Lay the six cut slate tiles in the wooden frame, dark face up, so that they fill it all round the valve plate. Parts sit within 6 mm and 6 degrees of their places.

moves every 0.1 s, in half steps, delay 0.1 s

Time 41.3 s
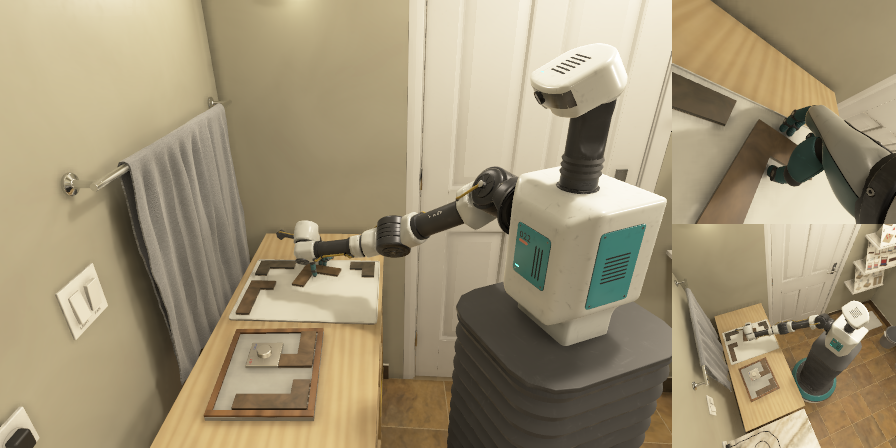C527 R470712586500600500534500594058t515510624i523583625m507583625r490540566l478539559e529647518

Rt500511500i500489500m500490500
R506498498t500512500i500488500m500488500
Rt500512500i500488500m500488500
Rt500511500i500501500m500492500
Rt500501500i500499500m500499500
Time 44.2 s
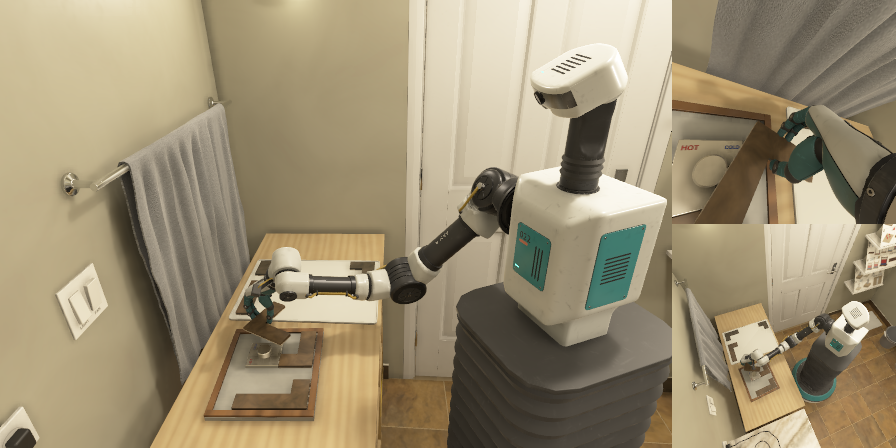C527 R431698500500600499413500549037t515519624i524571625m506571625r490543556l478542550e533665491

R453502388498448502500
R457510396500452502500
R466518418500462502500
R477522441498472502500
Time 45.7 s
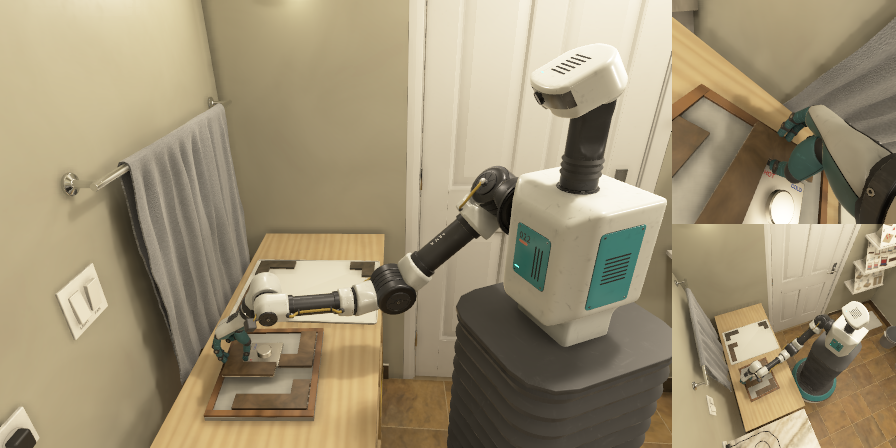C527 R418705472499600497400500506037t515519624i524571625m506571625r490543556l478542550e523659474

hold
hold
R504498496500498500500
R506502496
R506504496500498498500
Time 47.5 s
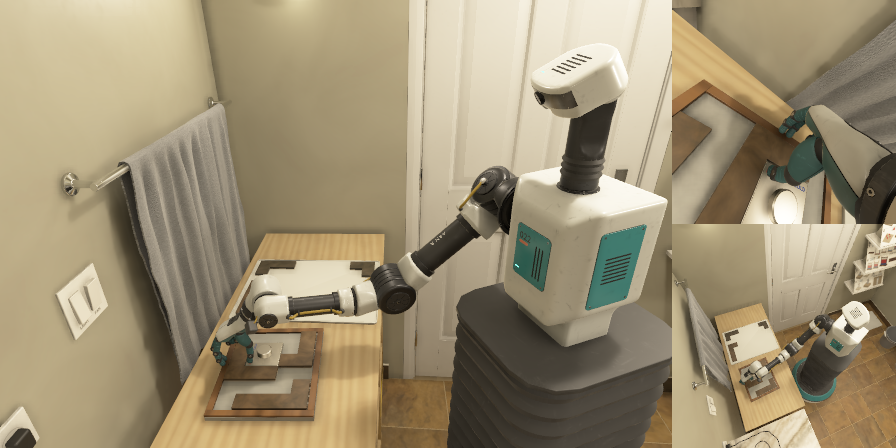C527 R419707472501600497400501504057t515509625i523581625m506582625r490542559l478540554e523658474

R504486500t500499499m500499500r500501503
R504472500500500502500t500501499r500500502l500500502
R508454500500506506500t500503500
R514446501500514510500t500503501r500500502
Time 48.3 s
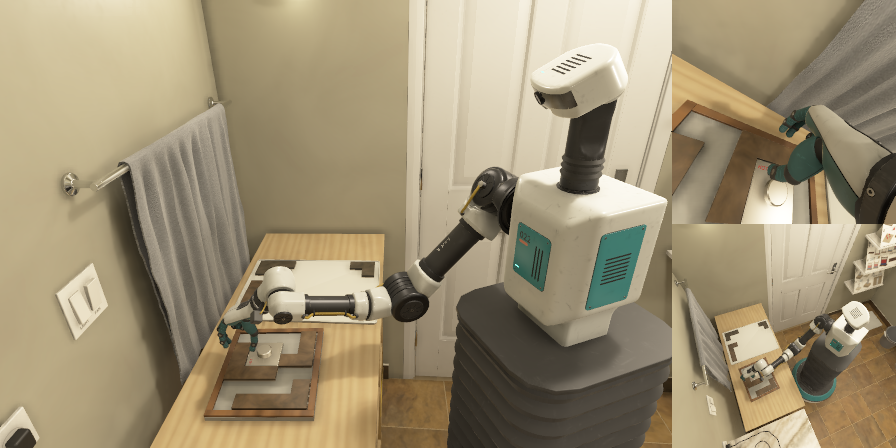C527 R424695474487599498404487526054t515512624i523581625m506581625r490541566l478539559e531665474

R547500510491552530500
R545500510487550531500
R545502510485550531500
R545504510483550531500
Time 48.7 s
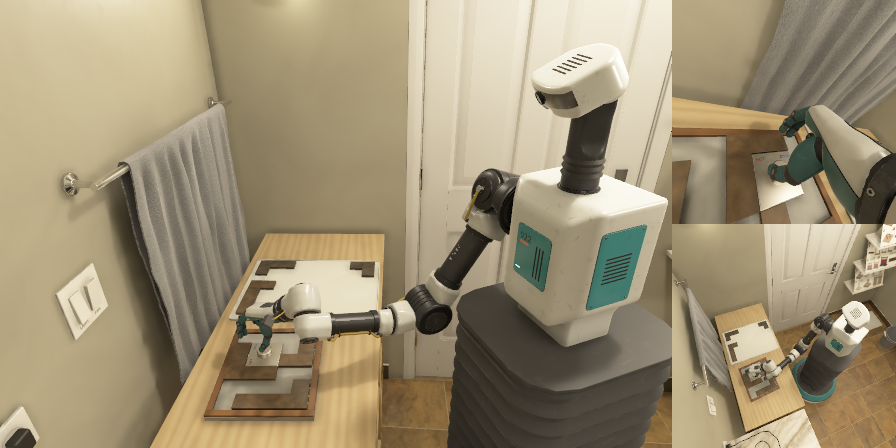C527 R431695476467594500422473557054t515512624i523581625m506581625r490540566l479539559e544674472

R542504508481544531500
R538506508479540529500
R528506505485528521500
R518504503491518512500
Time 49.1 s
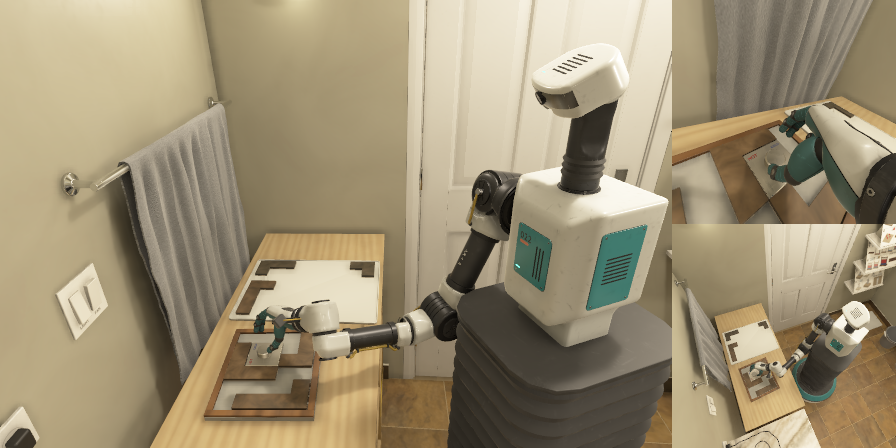C527 R440697478446584502455469584054t515512624i523581625m506581625r490540566l479539559e554678470

R510500502494508504500
hold
R502496498500500500500
hold
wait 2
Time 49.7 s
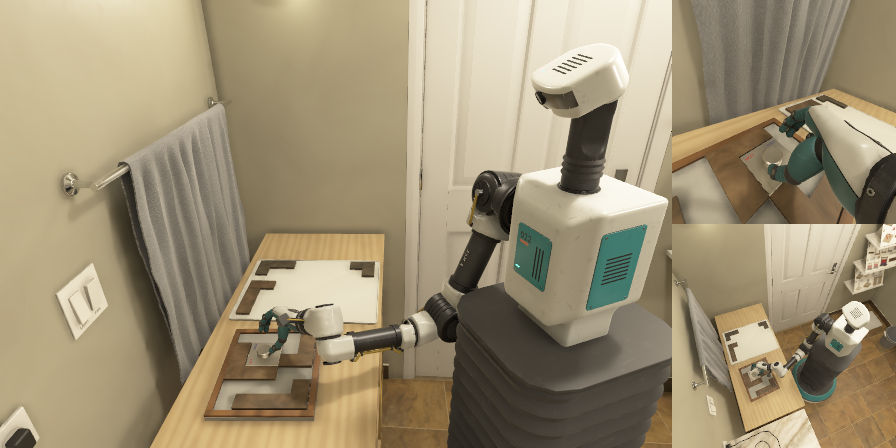C527 R441697479443582502460470587054t515512624i523581625m506581625r490540566l479539559e556679470

hold
R500498498
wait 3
B500499497
B499497488
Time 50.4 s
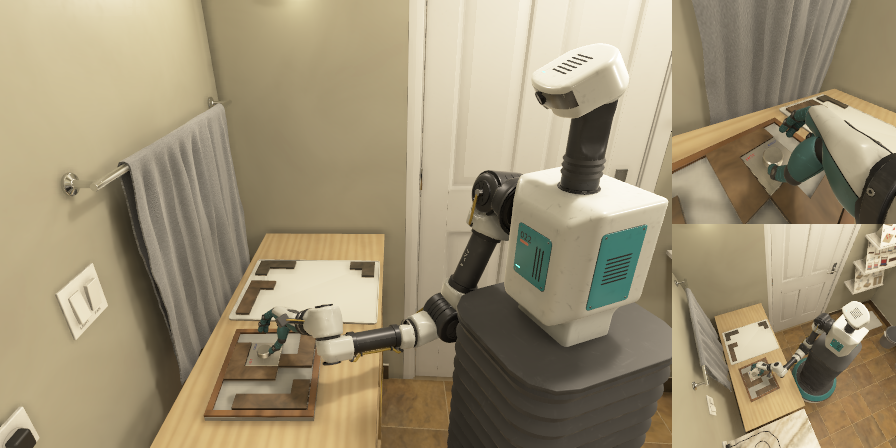C527 R441697479443582502460470587054t515512624i523581625m506581625r490540566l479539559e556679470

B498493475
B496490463
B495487451
B494484441
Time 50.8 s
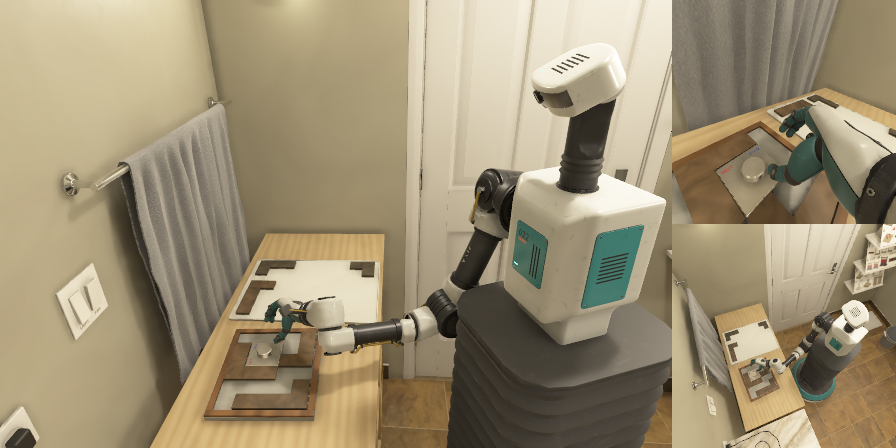C527 R444697492443582506466470589054t515512624i523581625m506581625r490540566l479539559e559679476

B494482433
B493481428
B492480424
B492480424
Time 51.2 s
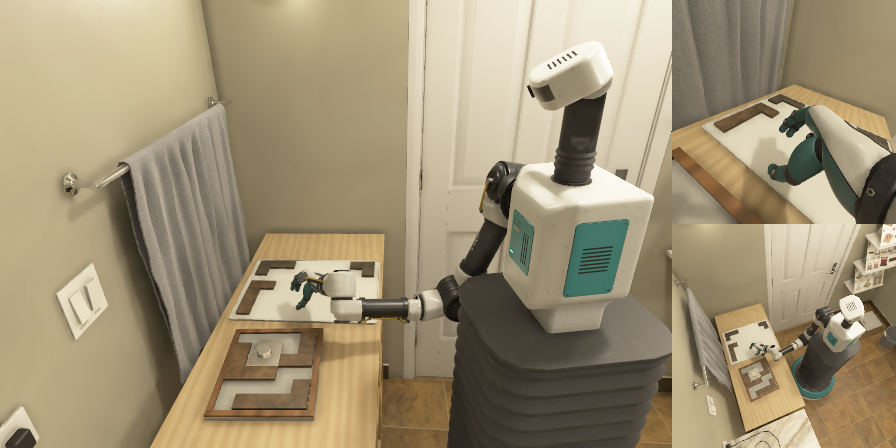C527 R459697529446582517484470594054t515512624i523581625m506581625r490540566l479539559e569679490

B492480426
B493481431
R500496496 B494483437
B495486446
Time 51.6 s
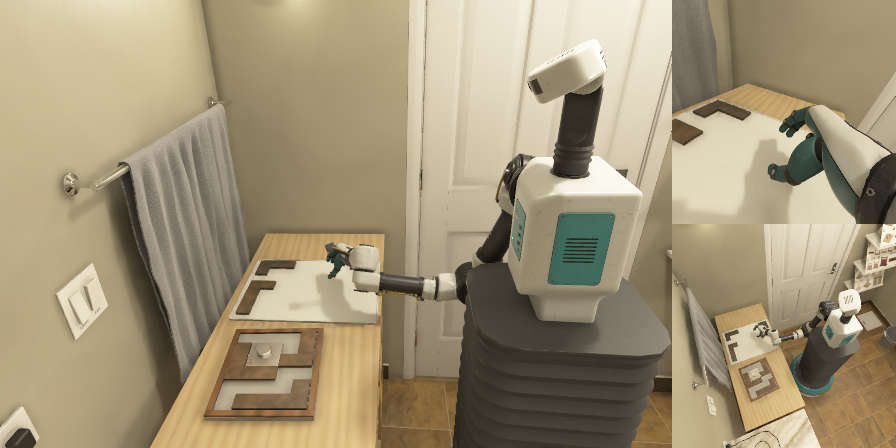C527 R485697567450582528505470595054t515512624i523581625m506581625r490540566l479539559e583679505

B496489457
B497492469
B498495482
hold
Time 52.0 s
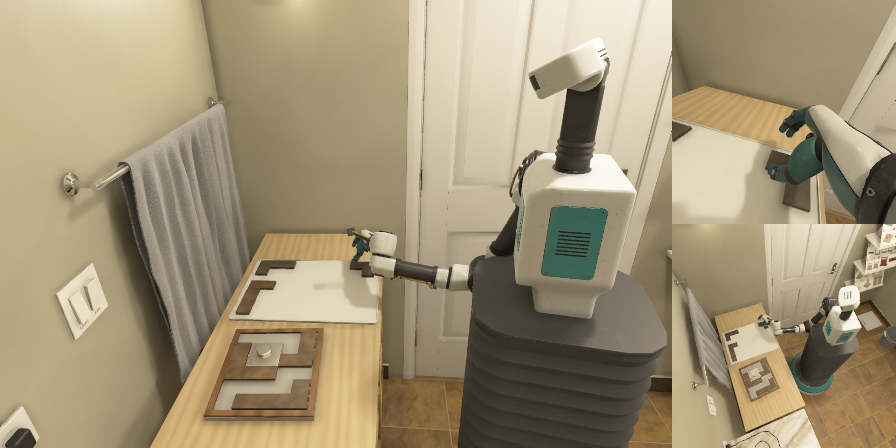C527 R504697586455582535518470594054t515512624i523581625m506581625r490540566l479539559e593679511

hold
hold
hold
hold
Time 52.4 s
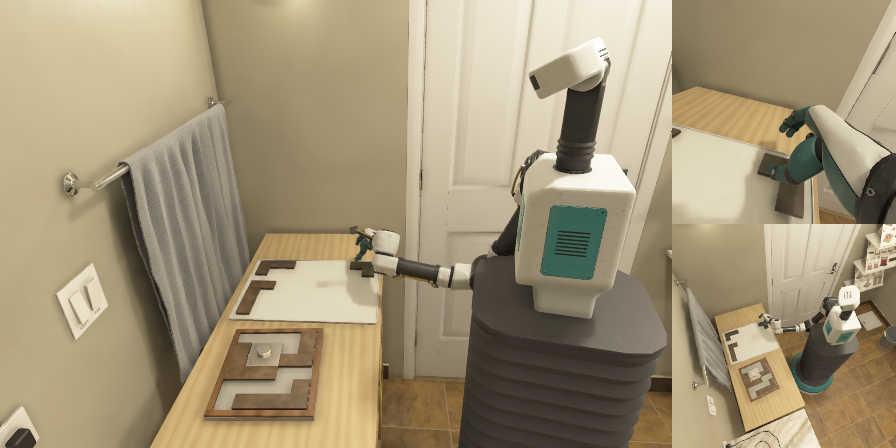C527 R506697587455582535519470594054t515512624i523581625m506581625r490540566l479539559e594679512

hold
hold
hold
R500502500491500488500
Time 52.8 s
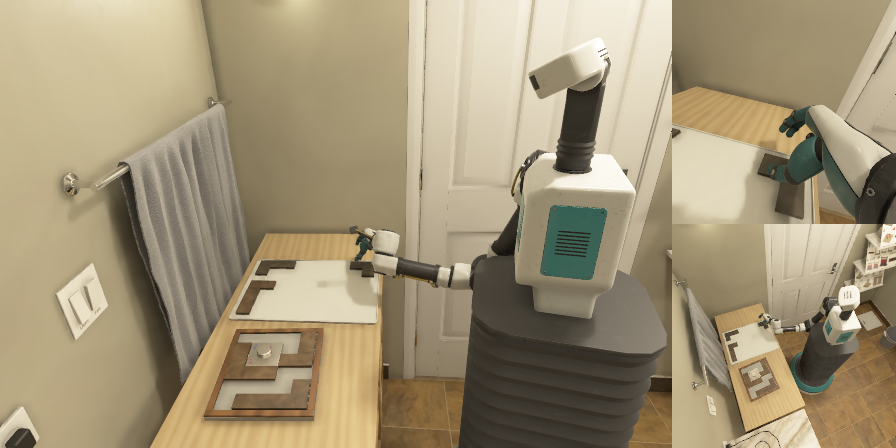C527 R506697588455582535519470594054t515512624i523581625m506581625r490540566l479539559e594679512

R498506502483500477500
R494510504477500469500
R494516504472500465500
R494520506470500461500
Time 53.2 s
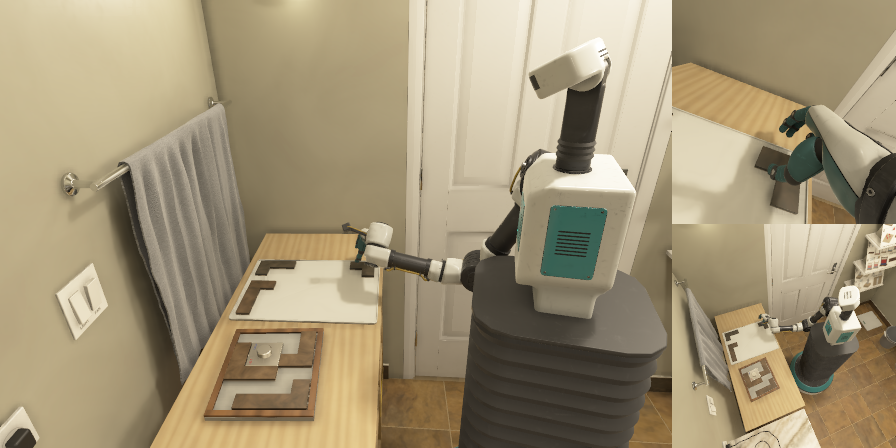C527 R506700588470592524515480597054t515512624i523581625m506581625r490540566l479539559e588677515

R496522506470500461500
R496524506472500465500
R496526504479500471500
R498520500487500485500
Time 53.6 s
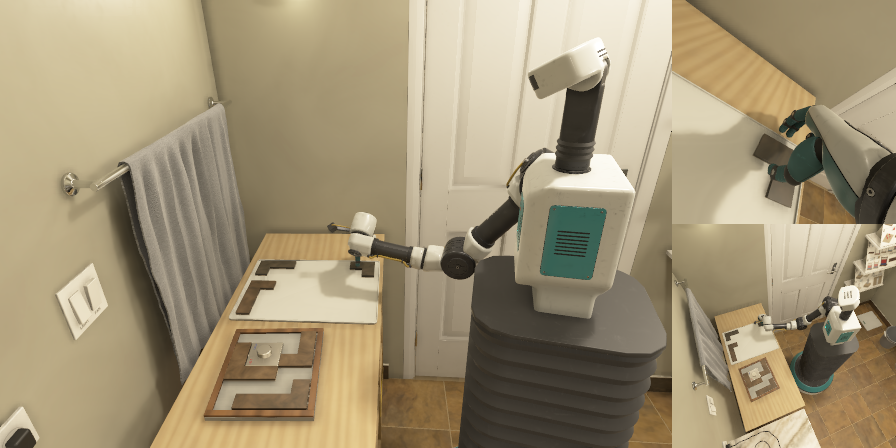C527 R505706589495600503512497599054t515512624i523581625m506581625r490540566l479539559e576669522

R502514498496500494500
R504510498
R502506498
R500502494
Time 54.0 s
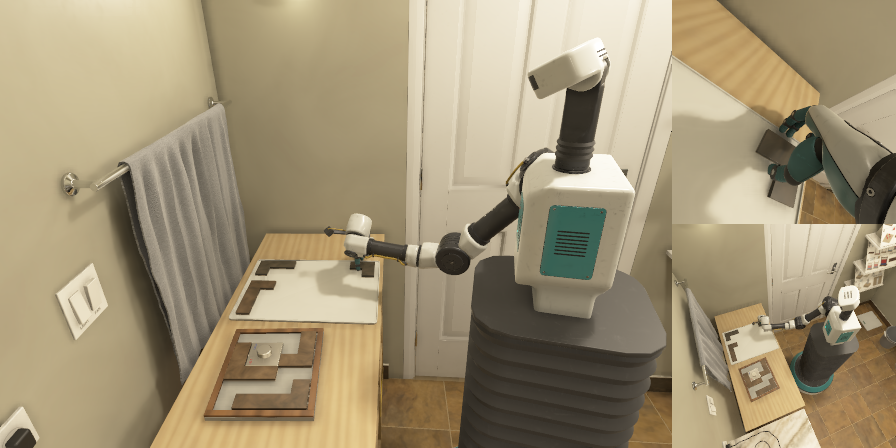C527 R506710589500600500512500599054t515512624i523581625m506581625r490540566l479539559e572666523

R500498490
R499496488
R502498490
R502502494
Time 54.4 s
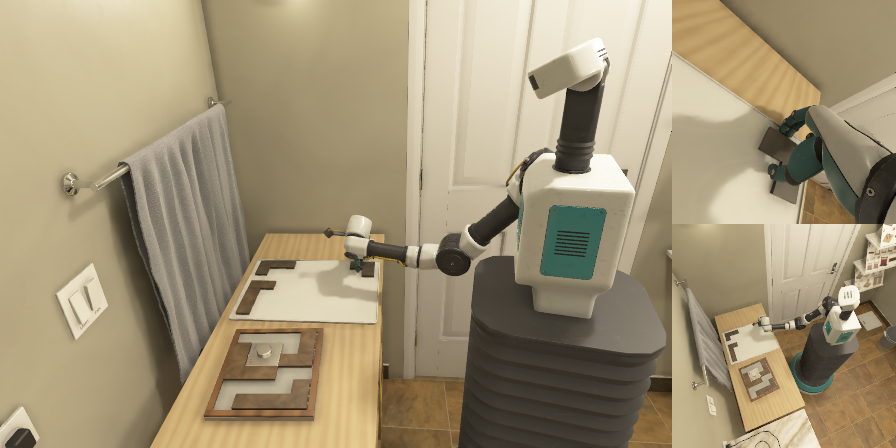C527 R505710588500600500512500599054t515512624i523581625m506581625r490540566l479539559e572666522

R502506498
hold
hold
hold
R500498498t500512500i500488500m500488500
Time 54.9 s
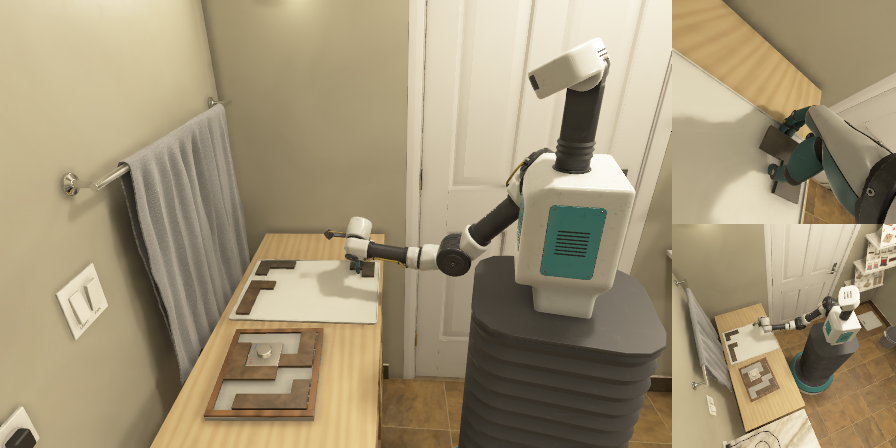C527 R505712588500600500512500599054t515512624i523582625m506581625r490540566l479539559e573667522

R500500498
Rt500511500i500496500m500501500
Rt500504499i500497499m500497499
Rt501519495i499490498m500490497r500500498l500500498
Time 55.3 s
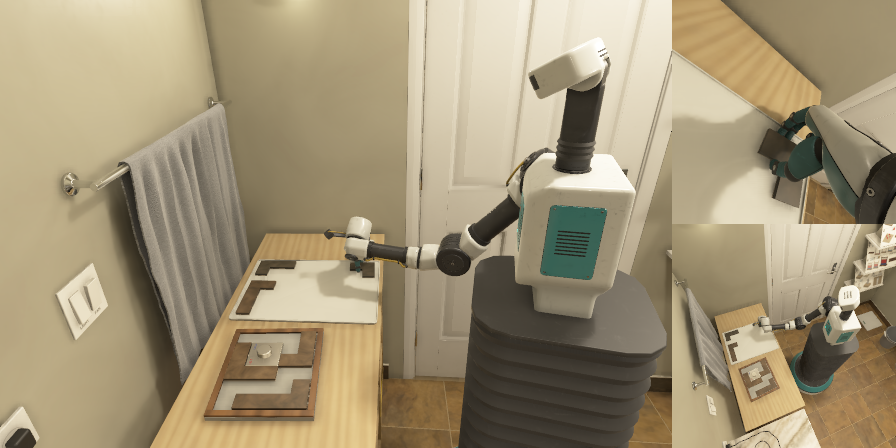C527 R505712588500600500512500599041t515520625i524575626m506577625r490540566l479539559e572666522

Rt503531490i498481496m499481494r500500497
Rt504535488i498479495m499480494l501500497
Rt504536487i498479494m499480493r500500497
R502498496r500500497l501500498
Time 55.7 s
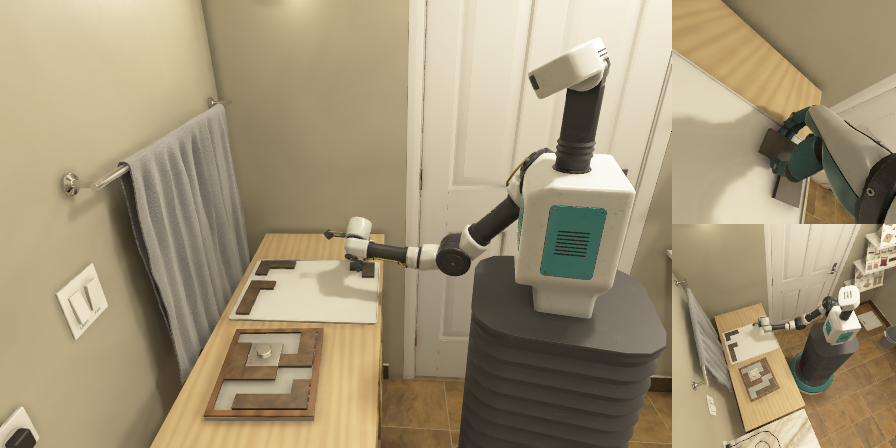C527 R505712588500600500512500599037t515521624i523574625m506574625r490540563l479539557e572666522

R502486496r500500497l500500498
R502470496500498500500i498479495r500500497l500500498
R504448498500494500500
R508438500500486500500t503537486i498480495r500501497l500501498
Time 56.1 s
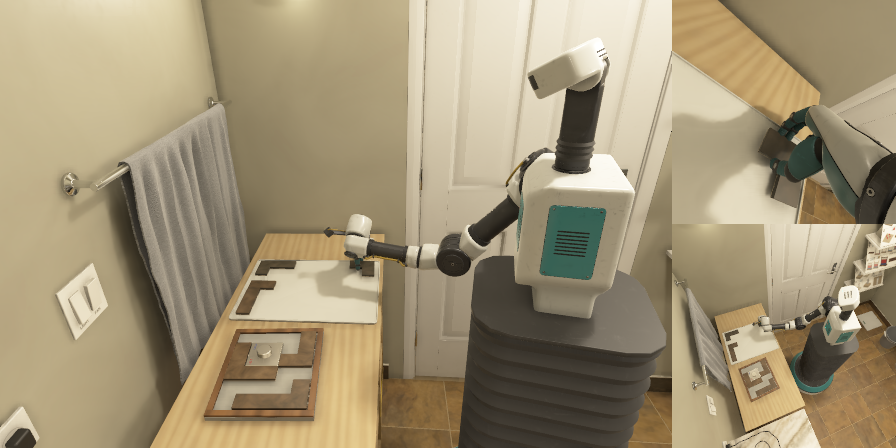C527 R505708588500600500510500599037t515521624i523573625m506574625r491540560l479539554e573667522

R512442501502472498500
R516456501502460498500
R518474501500452498500m500481494r499501499l500501499
R520490503500446498500
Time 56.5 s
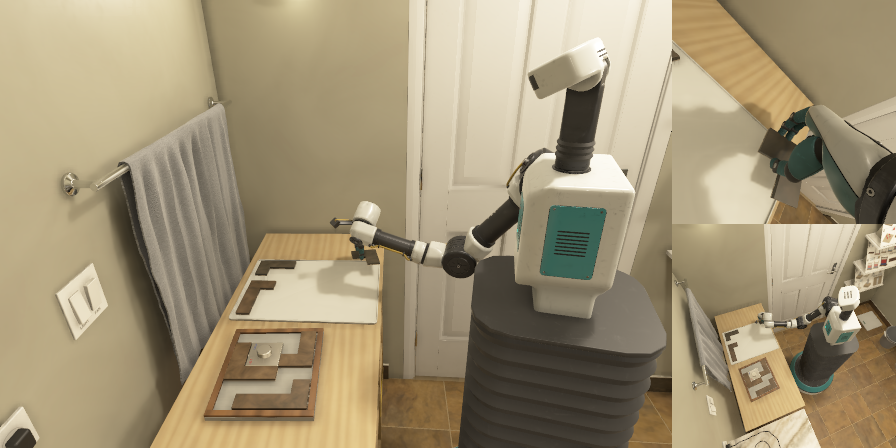C527 R507699588501600501492499600037t515521624i523573625m506574625r491541557l479540552e577669523

R520500503500448496500
R518502501500454496500m499481493r500501499l500501499
R512500499500466498500
R508500500500478500500
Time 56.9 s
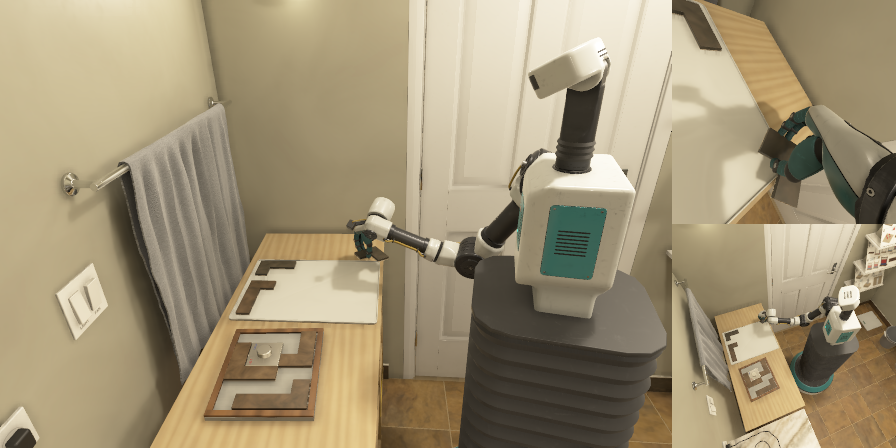C527 R512699589503600501454500589037t515521624i523573625m506574625r490542556l478542551e587673527

R504498498
hold
hold
hold
B500500505
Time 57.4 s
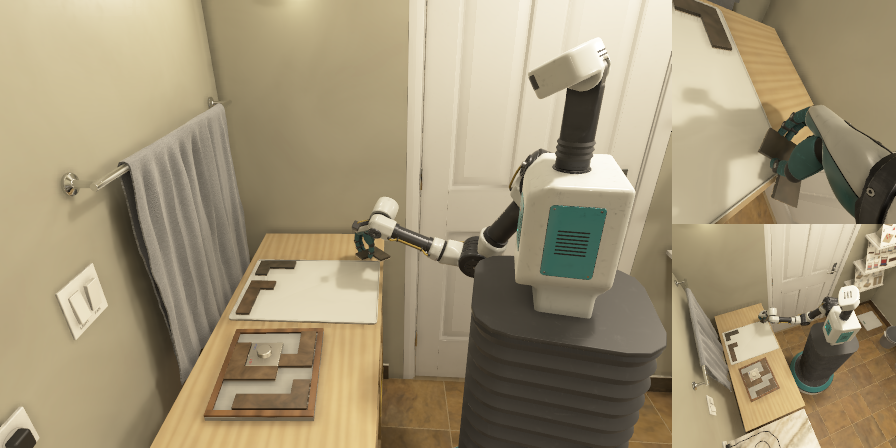C527 R512700589503600501448500586037t515521624i523573625m506574625r490542556l478542551e591674529

B499500514
B499501524
B498501534
B498501543
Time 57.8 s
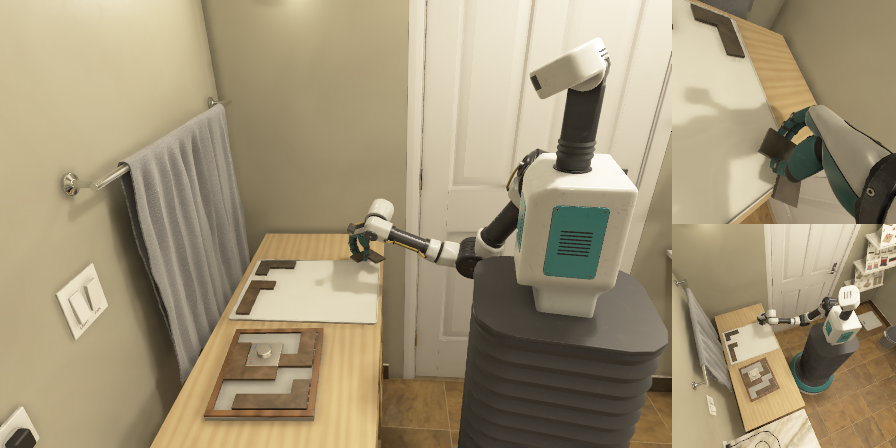C527 R508700585503600501445501584037t515521624i523573625m506574625r490542556l478542551e588674528

B497501551
B497501559
B497501565
B496501571
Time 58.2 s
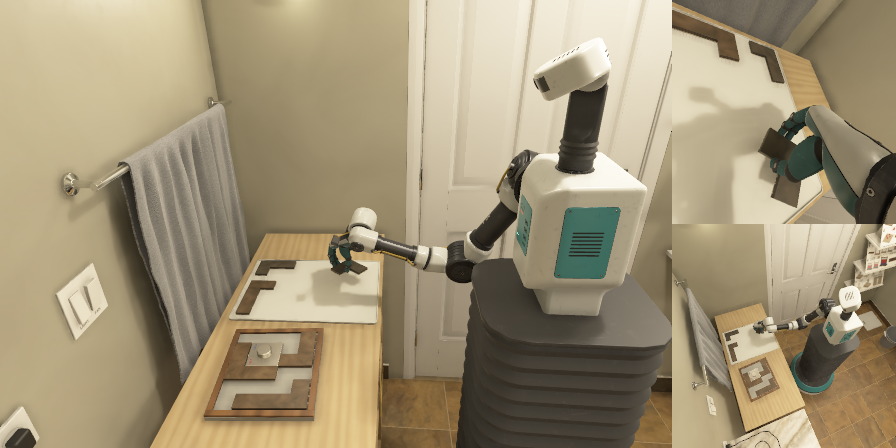C527 R488700565503600502432500573037t515521624i523573625m506574625r490542556l478542551e579674524

B496501576
B496501578
B496502581
B496502581
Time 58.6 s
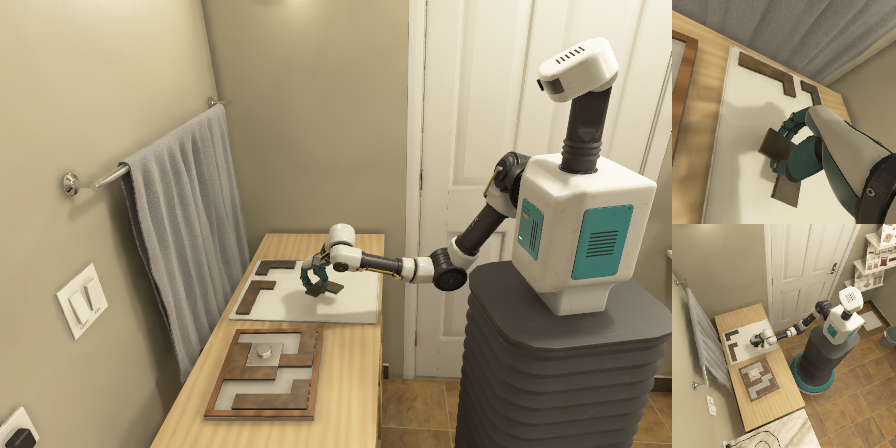C527 R468700534502600502417501555037t515521624i523573625m506574625r490542556l478542551e566674515

B496501581
B495501579
B496501576
B496501570
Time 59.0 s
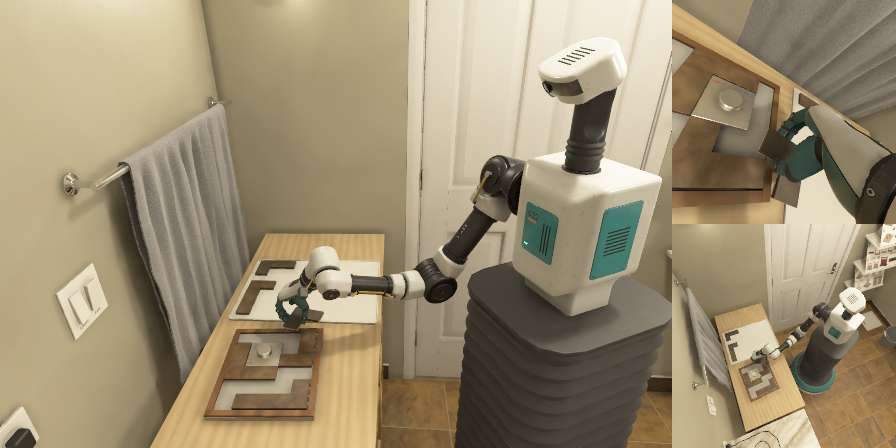C527 R455700498502600503406501534037t515521624i523573625m506574625r490542556l478542551e555674502

B497501565
B497501559
B497501551
B498501542
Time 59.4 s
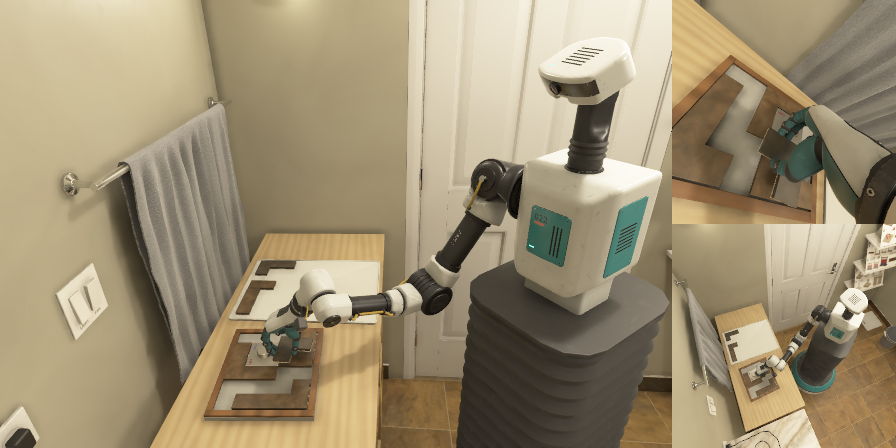C527 R451700467501600503401501515037t515521624i523573625m506574625r490542556l478542551e548674490

B499501533
B499501523
B499500513
hold
